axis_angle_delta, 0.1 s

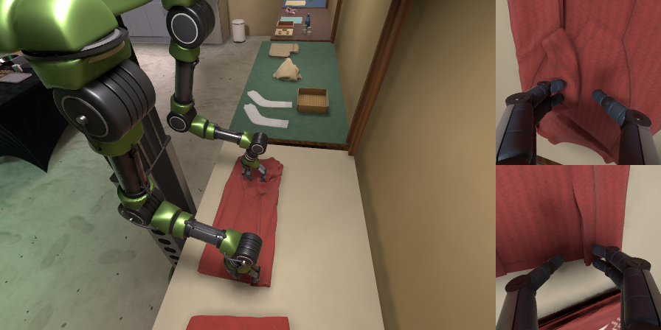R 301 -253 834, 23 0 -97, 97 -1 23, 42, tips 0 -30 145, 12 29 147, -12 29 146. L 266 216 842, 23 0 -97, -97 1 -23, 42, tips 0 30 146, 12 -29 147, -12 -29 147. Base. Camera 399 -549 1748, -15 68 -72, 98 17 -5

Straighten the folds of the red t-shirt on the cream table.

right position: -2.2 0.1 0.1; rotation: 0.21 0.98 -0.01 1.3; thumb: 0.0 0.0 0.0; index: 0.0 0.0 0.0; middle: 0.0 -0.1 0.0
left position: -2.4 0.0 0.1; rotation: -0.19 0.98 0.00 1.2; gripper: 4.2; thumb: 0.0 0.0 0.0; index: 0.0 0.0 0.0; middle: 0.0 0.1 0.0
base: 0.0 0.0 0.0
